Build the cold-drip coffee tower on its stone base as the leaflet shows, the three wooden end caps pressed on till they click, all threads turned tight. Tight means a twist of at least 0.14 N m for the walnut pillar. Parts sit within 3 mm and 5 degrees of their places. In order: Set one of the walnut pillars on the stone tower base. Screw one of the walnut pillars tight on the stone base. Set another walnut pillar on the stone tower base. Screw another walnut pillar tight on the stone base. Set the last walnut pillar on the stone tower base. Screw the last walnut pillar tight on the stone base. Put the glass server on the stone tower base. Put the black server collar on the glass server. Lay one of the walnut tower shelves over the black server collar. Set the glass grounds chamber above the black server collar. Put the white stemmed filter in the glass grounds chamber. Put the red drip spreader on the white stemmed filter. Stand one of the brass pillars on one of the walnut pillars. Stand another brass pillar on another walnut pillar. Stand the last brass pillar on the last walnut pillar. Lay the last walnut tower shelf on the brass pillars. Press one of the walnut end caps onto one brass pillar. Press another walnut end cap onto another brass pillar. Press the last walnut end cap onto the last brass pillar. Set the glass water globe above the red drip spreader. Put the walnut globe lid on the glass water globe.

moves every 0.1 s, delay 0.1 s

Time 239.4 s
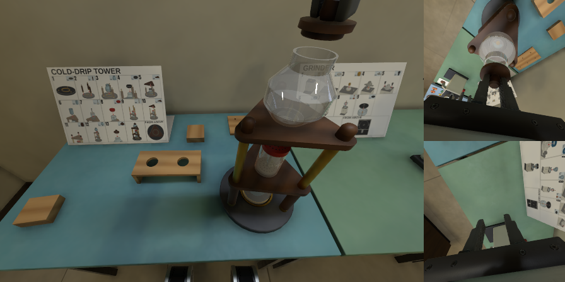C546 R625538328517599499504500600038e623506261 L539506308532593519450500586020e455483291 E500546

hold
hold
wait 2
L499501500
L499501500
hold
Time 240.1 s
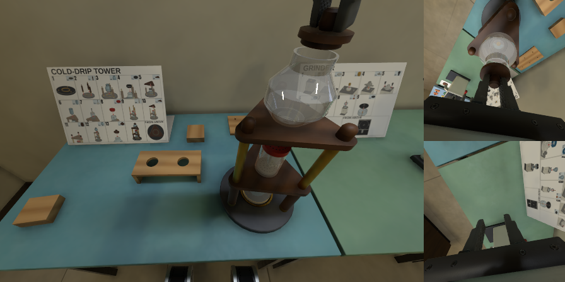C546 R625537328517599499504500600038e623506261 L539508308532593518451500587020e455484292 E500546

hold
L499508500
L499516500
L499513500
hold
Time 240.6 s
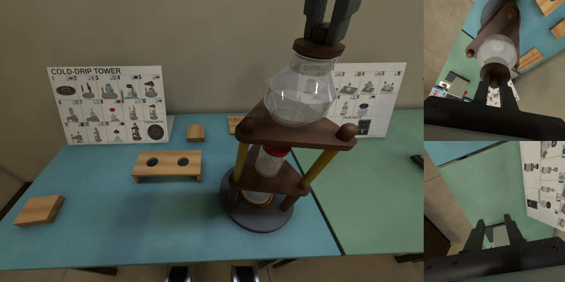C546 R625537328517599499504500600038e623506261 L539512308532593518451500587020e454486293 E500546

hold
hold
L500500500500500499517
hold
hold
hold
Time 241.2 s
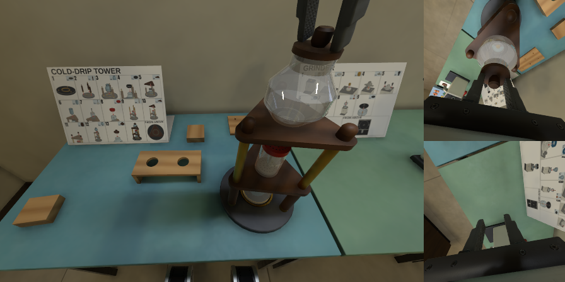C546 R625537328517599499504500600038e623506261 L539512308533592518451500587037e453486294 E500546

L501498500
L500489500
L498478500
L489472500
L477472501
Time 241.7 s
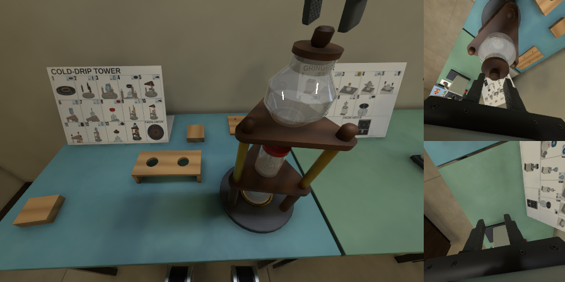C546 R625537328517599499504500600038e623506261 L538506308533593518451500587037e454485292 E500546

L460478502
L446487502
L439495500e447505498
L439501497e446508495
L441508492e446514493
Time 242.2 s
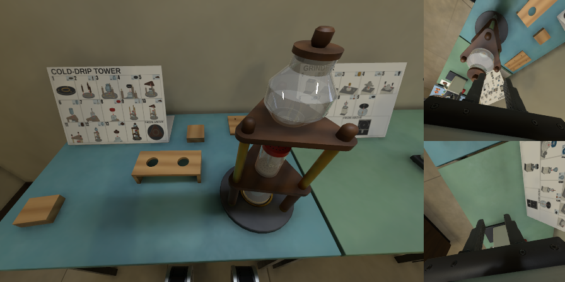C546 R625538328517599499504500600038e623506261 L513498309534592519451500587037e436484291 E500546

L445514489e450518491
L460519491e461518492
L476520494
L490513497
L497505499
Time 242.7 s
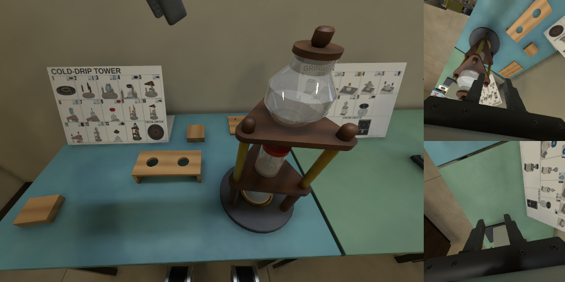C546 R625537328517599499504500600038e623506261 L491506305534592519451500587037e412492287 E500546

hold
hold
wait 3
L501499500
hold
hold
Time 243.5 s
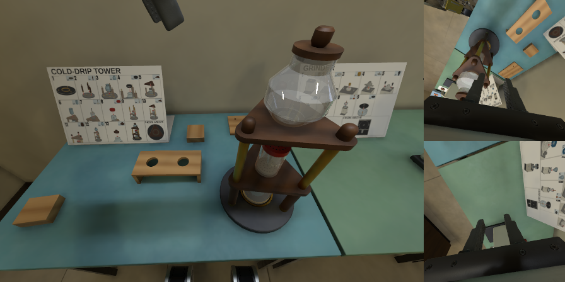C546 R625537328517599499504500600038e623506261 L491506304533592518451500587037e411493287 E500546

hold
hold
hold
hold
hold
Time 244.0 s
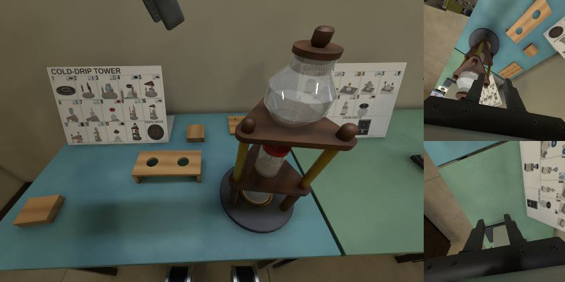C546 R625537328517599499504500600038e623506261 L491506304533592518451500587037e411493287 E500546

hold
hold
hold
hold
hold
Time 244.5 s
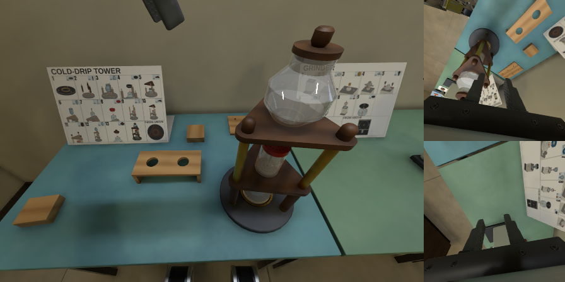C546 R625537328517599499504500600038e623506261 L491506304533592518451500587037e411493287 E500546

done
